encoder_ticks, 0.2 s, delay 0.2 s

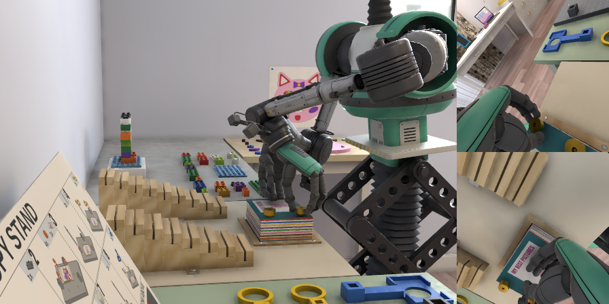R joints 21 4 -47 113 28 -89 153, 365 156 94, 14 93 -35, 0 -35 -94, 14, tips 15 32 124, 21 61 125, 4 62 126, -13 62 121, -28 64 110. L joints 90 56 -105 118 92 -106 -152, 317 253 74, 1 1 -100, 79 -61 0, 21, tips 14 -28 125, 24 -64 126, 6 -63 126, -10 -42 56, -22 -42 51. Torso joints 245. Base. Camera 664 1334 391, -17 -97 -17, -99 17 1
2289,2096,1514,3336,2369,1038,3790,14,15,32,124,21,61,125,4,62,126,-13,62,121,-28,64,110,3067,2681,850,3388,3093,838,314,21,14,-28,125,24,-64,126,6,-63,126,-10,-42,56,-22,-42,51,245,0,0,2048

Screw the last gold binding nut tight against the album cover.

2283,2101,1516,3335,2371,1048,3786,18,15,33,124,21,62,125,4,69,126,-13,62,121,-28,65,110,3032,2777,907,3311,3280,972,618,32,14,-22,124,24,-71,126,6,-72,126,-10,-41,60,-21,-40,53,245,0,0,2048
